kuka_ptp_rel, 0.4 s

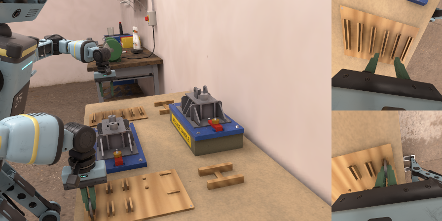R joints 89 88 -92 123 -105 70 -52, 330 -433 36, 0 0 -100, -100 1 0, 6. L joints 126 72 -113 114 91 -79 -49, 427 381 130, 0 -1 -100, -100 -1 0, 43. Torso joints 447. Base. Camera 413 -1138 536, 20 92 -33, 97 -24 -7

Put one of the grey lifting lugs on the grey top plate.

R: PTP_REL {A1 2.81, A2 1.84, A3 4.27, A4 2.90, A5 4.18, A6 5.87, A7 -0.28}
R: GRIP(0.4)
